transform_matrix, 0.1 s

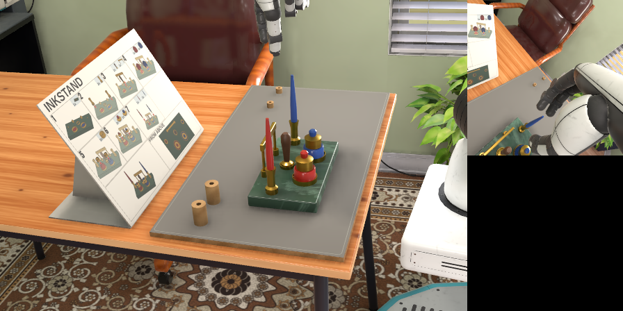R 472 56 1059, 0 0 -100, 46 -89 0, 46, tips 21 33 177, 34 100 178, 9 100 178, -14 57 94, -30 56 85. Camera -6 1199 1513, 40 -77 -50, -91 -41 -8
matrix: 0.887 0.462 0.001 0.472 0.462 -0.887 0.002 0.056 0.002 -0.001 -1.000 1.059; gripper: 0.046; thumb: 0.021 0.033 0.177; index: 0.034 0.100 0.178; middle: 0.009 0.100 0.178; ring: -0.014 0.057 0.094; little: -0.030 0.056 0.085

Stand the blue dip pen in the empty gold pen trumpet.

matrix: 0.867 0.498 -0.007 0.473 0.498 -0.867 0.001 0.072 -0.006 -0.005 -1.000 1.047; thumb: 0.021 0.032 0.177; ring: -0.014 0.057 0.093; little: -0.029 0.056 0.084
